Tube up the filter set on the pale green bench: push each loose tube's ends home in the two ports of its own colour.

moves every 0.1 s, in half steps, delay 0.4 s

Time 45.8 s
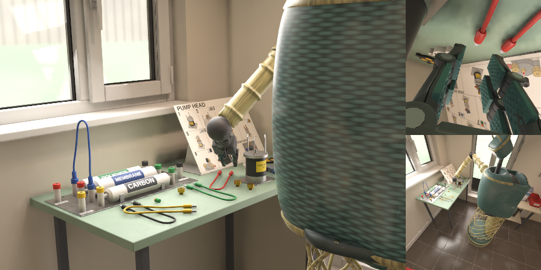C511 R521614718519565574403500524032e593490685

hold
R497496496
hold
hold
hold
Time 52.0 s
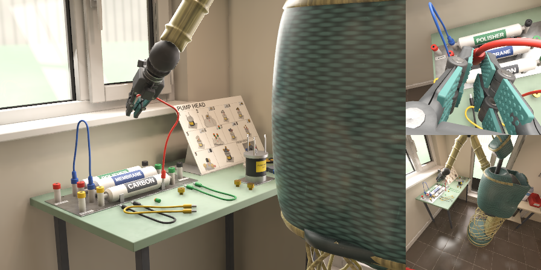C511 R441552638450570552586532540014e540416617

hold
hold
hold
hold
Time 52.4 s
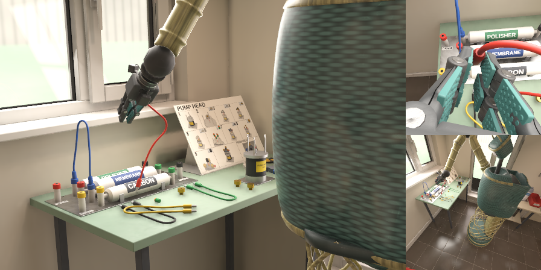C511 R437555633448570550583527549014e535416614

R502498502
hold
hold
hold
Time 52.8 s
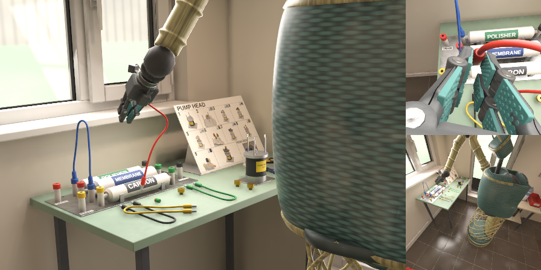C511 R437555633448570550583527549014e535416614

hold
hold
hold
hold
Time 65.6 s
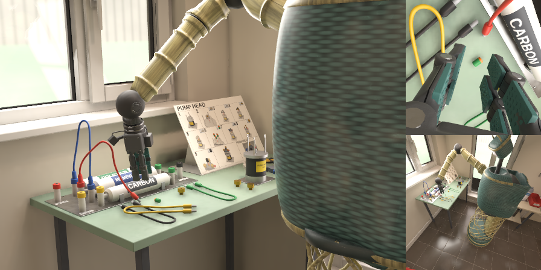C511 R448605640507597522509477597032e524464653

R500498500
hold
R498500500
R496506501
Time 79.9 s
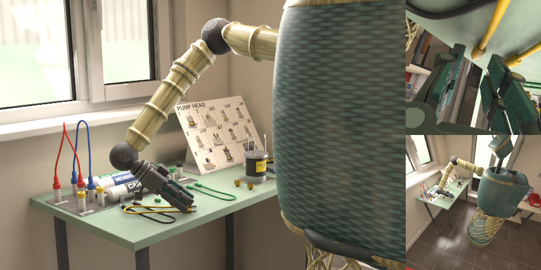C511 R481623621577564501498500600032e511499656

hold
hold
hold
hold
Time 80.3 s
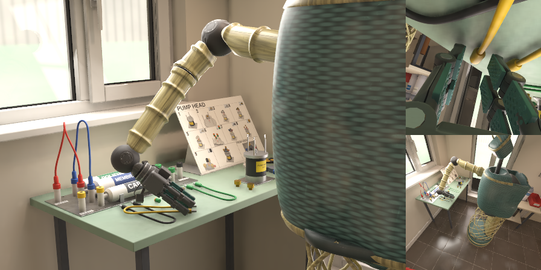C511 R482624621577564501498500600032e511500657

hold
R500490500
R500478500e504480499
R500458500e508464499
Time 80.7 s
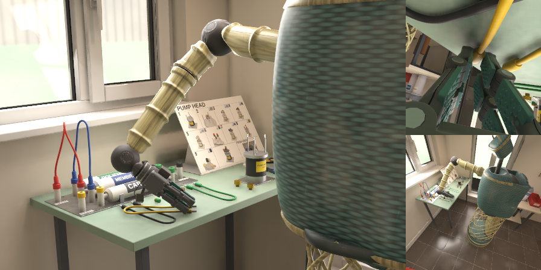C511 R482624621577564501498500600014e511500657

R500440500
R499418508
R501402516
R506392521501502504500
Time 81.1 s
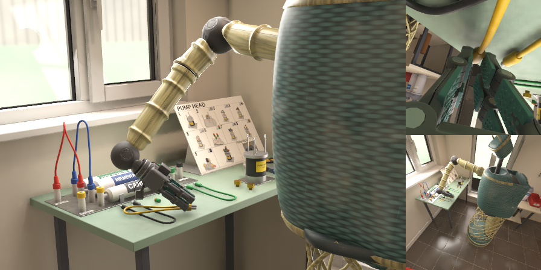C511 R482621621577564501498500600014e512498657

R512388520504504512500e565414515
R518390513511508529500e595398521
R527392506516512544500e630394527
R533396503517514552500e651402527
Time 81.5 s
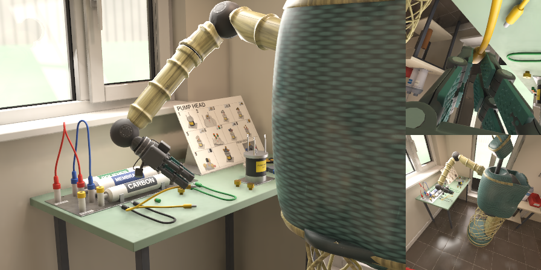C511 R482602624576565501499500600014e518486658

R535398504515516552500e660416522
R533400503515516552500
R531400501517516552500
R518404501517516552500
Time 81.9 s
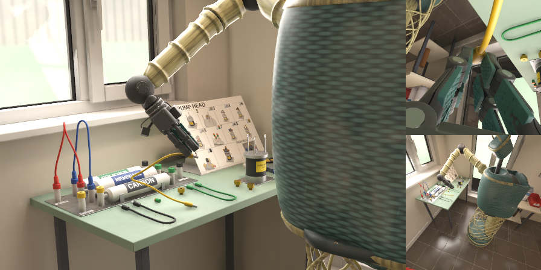C511 R487578626557582503506492599014e539465663

R495412505516516556500
R452436506510518559500
R406464508505520564500
R380492508503518564500
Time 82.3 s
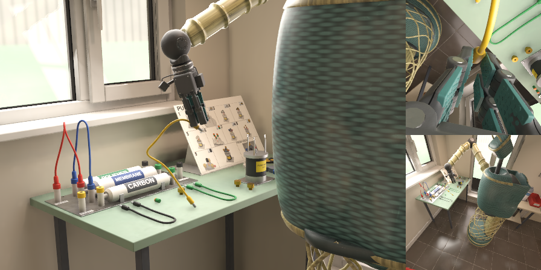C511 R493556627520597510523486596014e575449667

R376512509499516565500
R384526507496516563500e468546526
R396538507494512558500e461564535
R408542505494508550500e458574538
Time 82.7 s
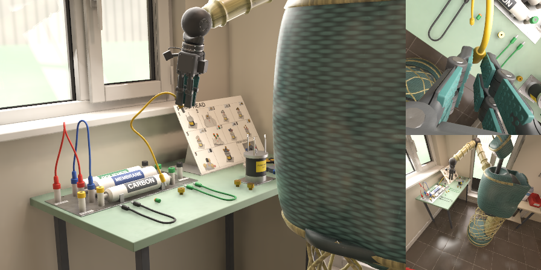C511 R480544628477596517542494591014e594448667

R432534503494506537500
R458524501496504523500
R482512501
R496506501501500504500
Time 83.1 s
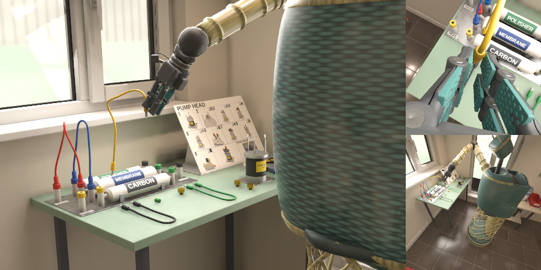C511 R456550630441579518549517586014e587456672

hold
hold
hold
hold
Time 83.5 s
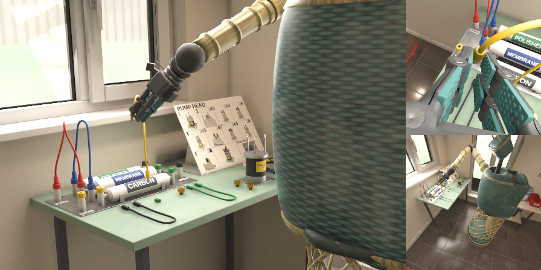C511 R448554630431570518548526584014e582466676

R498500498
hold
hold
R500500500
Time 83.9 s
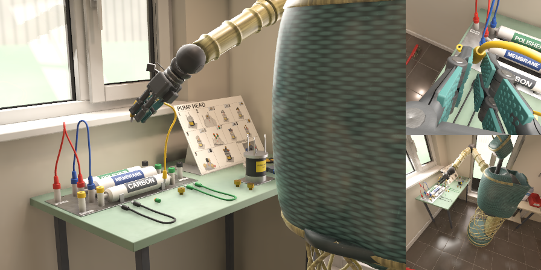C511 R448554630430569518547526584014e583466677

hold
hold
hold
hold
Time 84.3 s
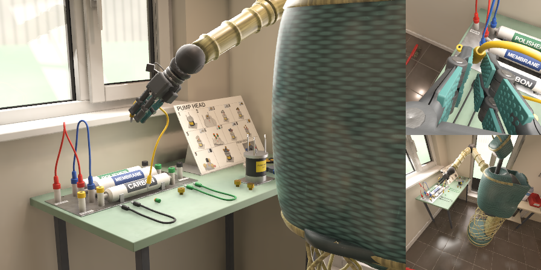C511 R448554630430569518547526584014e582466677

hold
hold
hold
hold
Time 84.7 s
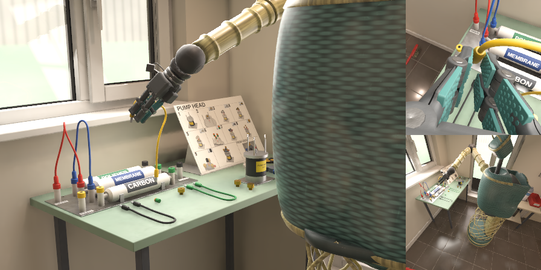C511 R448554631430569518548526584014e582466677

hold
hold
hold
hold
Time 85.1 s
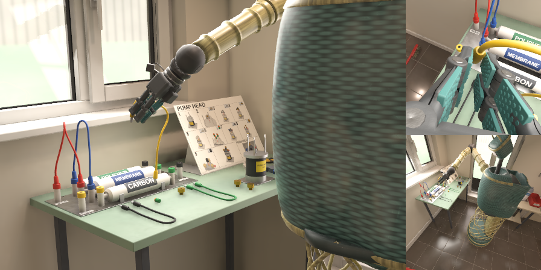C511 R448554630430569518548526584014e582466677

hold
hold
hold
hold
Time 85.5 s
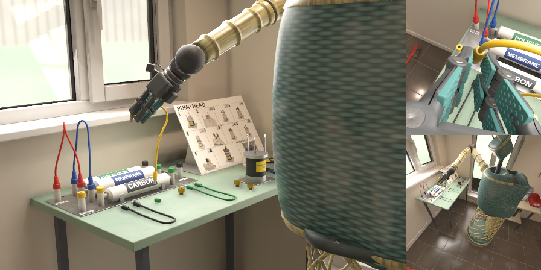C511 R448554630430569518547526584014e582466677

hold
hold
hold
hold
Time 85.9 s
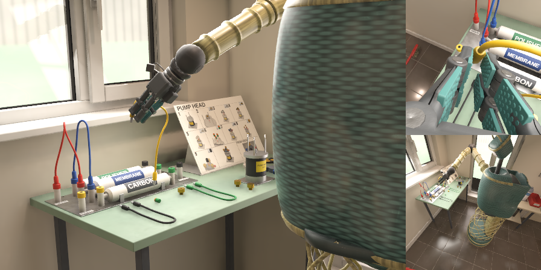C511 R448554630430569518548526584014e582466677

hold
hold
hold
hold
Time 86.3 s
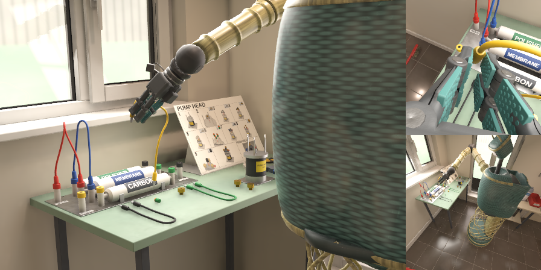C511 R448554630430569518547526584014e582466677

hold
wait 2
R490508504502500498500
R479520510
R470542513504498497500
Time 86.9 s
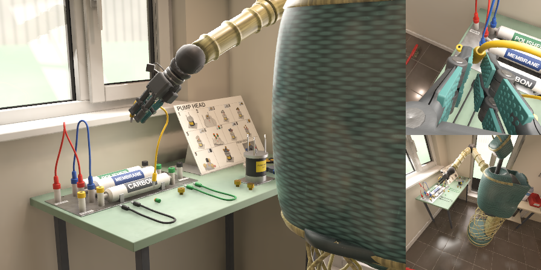C511 R448554630430569518547526584014e582466677

R468560516506496497500e454526504
R473570509508494497500e448532503
R471572497507494495500e439528500
R449564486509494492500e410518485
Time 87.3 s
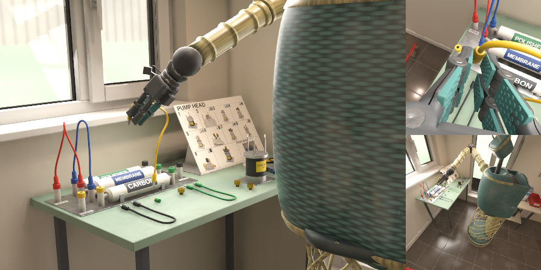C511 R445557632431570518548525584014e580466676

R423556478512492490500
R413554476512490490500
R413556478512490490500
R418558485512488490500e391514453
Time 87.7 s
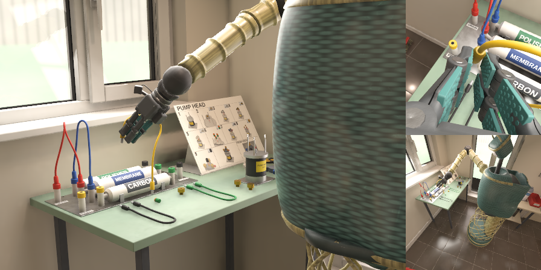C511 R438573633433572519545518587014e568472677

R423562489511490490500e401524456
R436562491509494494500e421534467
R454558492506496497500e441540477
R473542496
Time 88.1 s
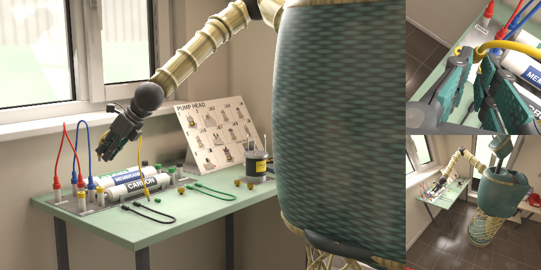C511 R419585629438575521539506592014e542472668

R488526500
R496512499
hold
hold
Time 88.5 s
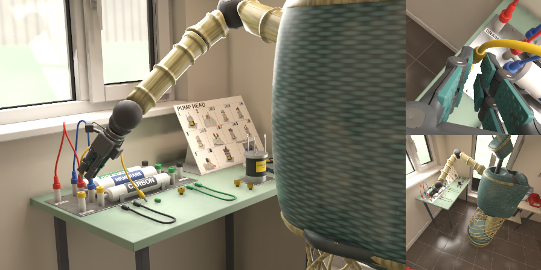C511 R406598627440577523535500594014e524479660

hold
hold
hold
R500498500
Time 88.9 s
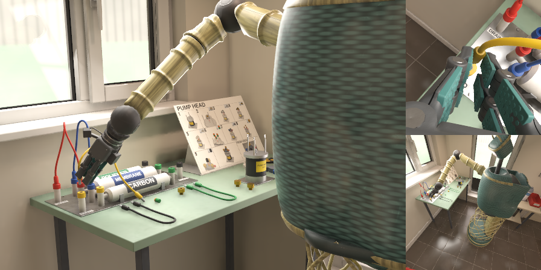C511 R405601627440577523535500594014e522482660

hold
R502498502
hold
hold
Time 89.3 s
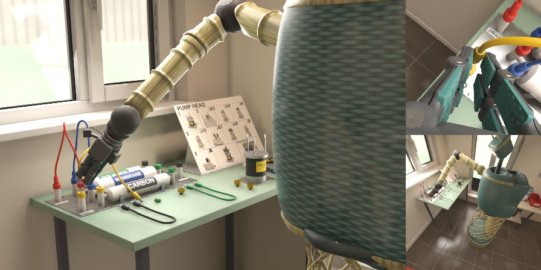C511 R405601627440577523535500594014e522482660

hold
hold
hold
hold
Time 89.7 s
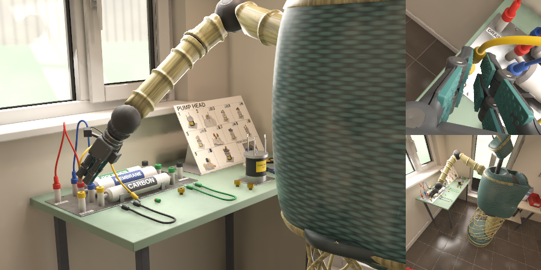C511 R406601628440577523535500594014e522482660

hold
hold
hold
hold
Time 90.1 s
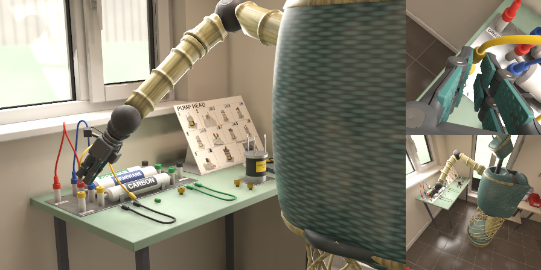C511 R406601627440577523535500594014e522482660

hold
R500500498
R500506498
R500512498
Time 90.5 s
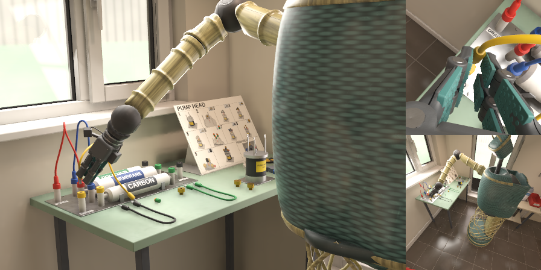C511 R406601627440577523535500594014e522482660

R499522496502500500500
R499528496502500502500
R499528496
R500522498
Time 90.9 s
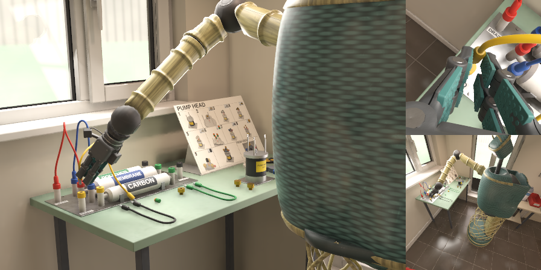C511 R406602627440577523535500594014e522482660

R500512500
R502510500
R500510500
hold
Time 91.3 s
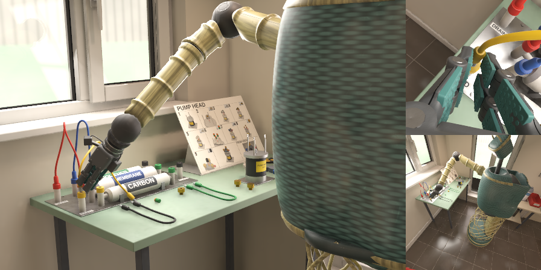C511 R405607627439576523535499594014e520486660

hold
hold
R500504500e500500500
R500498500e500494498
R502496500e500494498
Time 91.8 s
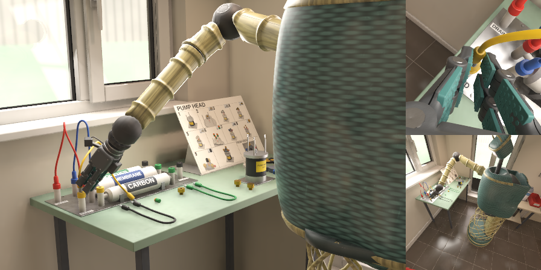C511 R405607627438575524535499594014e520488660

R504494497e502496500
R504500497e502500502
R502506500e498504500
R500508500e498506500
R500508500e498508500
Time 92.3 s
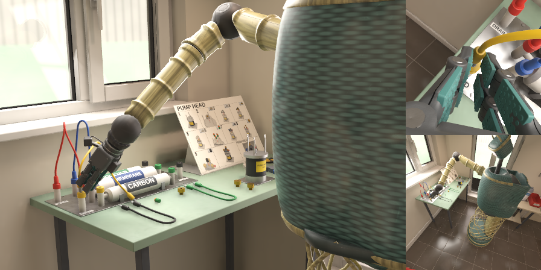C511 R405607627439576523535499594014e520487660

R500506498e498506500
Re498502500
hold
hold
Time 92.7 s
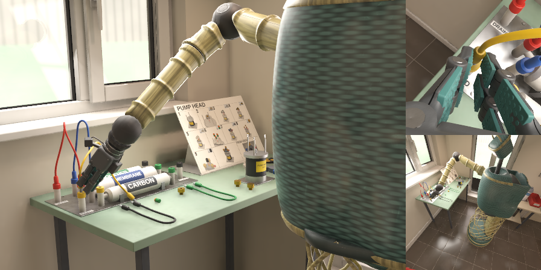C511 R406608627439576523535499594014e520488660

R498508500
R498512500500498498500
R496520501
R496530501499500496500
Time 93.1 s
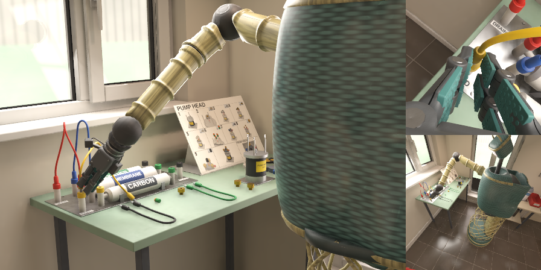C511 R406608627439576524535499594014e520488661

R496536499497500494500
R498540498
R498544500497500492500e485520492
R498548500e485518492
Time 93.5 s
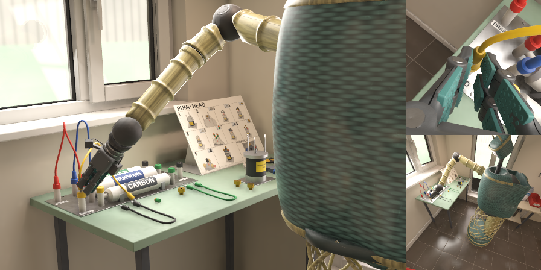C511 R406609627439576523535499594014e519489660

Re484510490
R496536501
R496524501
R498512500497498492500
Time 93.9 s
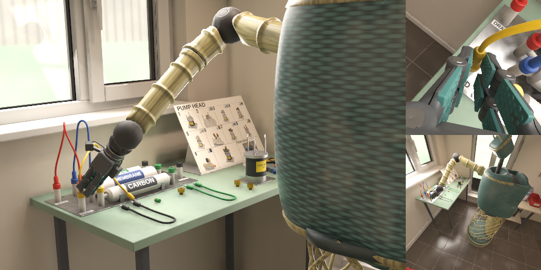C511 R405611627438574524535499594014e519492661

R498502498499498494500
R498492498500500498500
hold
R498490498
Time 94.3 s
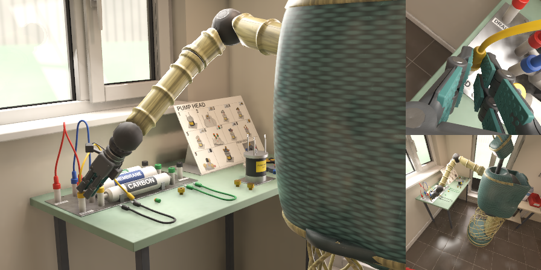C511 R406612627438575524535499594014e519492661

hold
hold
R498492498500500502510
hold
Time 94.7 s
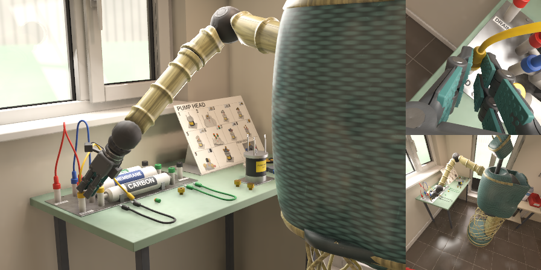C511 R406612627440576523535499594014e518490660

hold
hold
R504496499
R510488496e511494506
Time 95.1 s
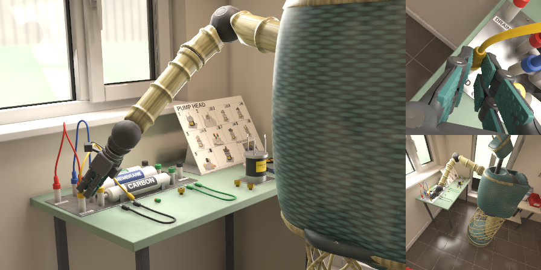C511 R405611627440576523535499594019e518489660

R519476491e518486509
R529464489e524472508
R531462489e526468508
R523472490e519480507
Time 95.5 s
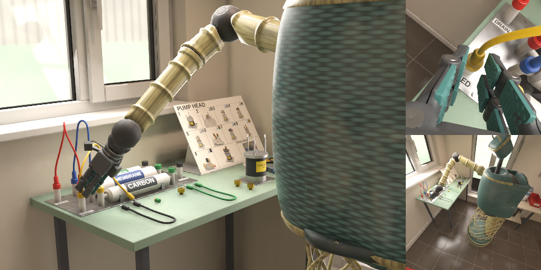C511 R406610627439576523535499594024e519489660

R511484494
R506496497
hold
R500498500
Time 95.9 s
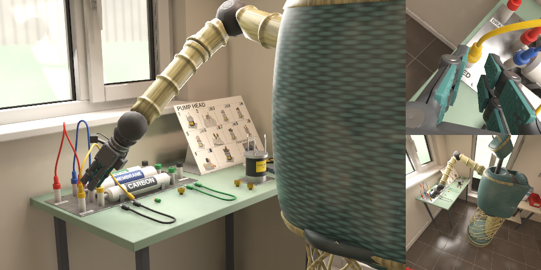C511 R411604625439576523535499594024e524484662

hold
hold
R510488496
R523474490
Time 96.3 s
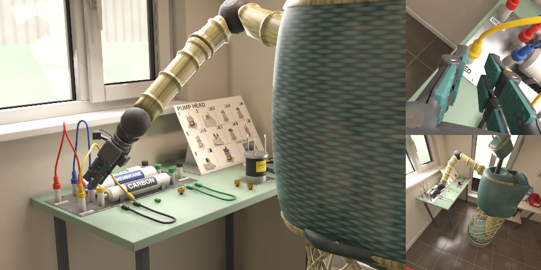C511 R413602624439576523535499594024e525483663

R549462478499502496500
R574462469498508490508e531458503
R593480486494522477500
R604508513492534463500
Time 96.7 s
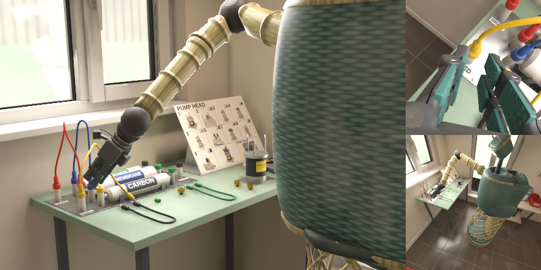C511 R413601624439576523535499594024e526482663

R587532548492542455500e497468484
R559550575492544453500e484500490
R521560586495542456500e459528487
R491562581498538462500
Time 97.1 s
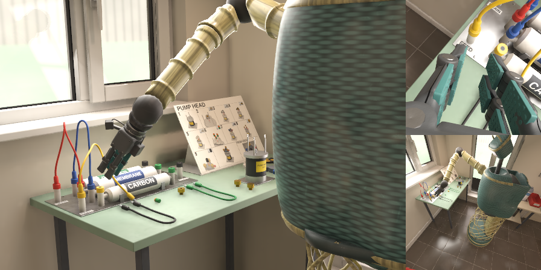C511 R428594619448581526542498591032e532473663

R479548554500526476500
R479530530502512488500
R490512514
hold
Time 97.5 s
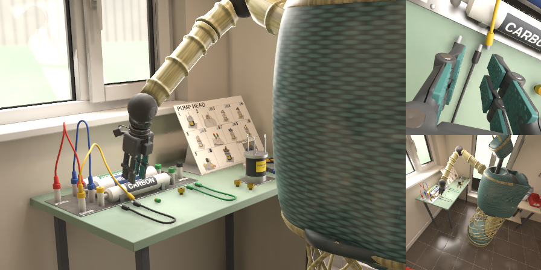C511 R441603634485594532566486574032e529472661

hold
hold
hold
hold
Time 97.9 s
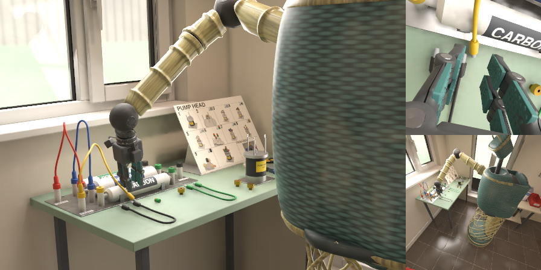C511 R438611642500595532572477566032e521478658

R498500498
hold
hold
hold
R500502502497498494500
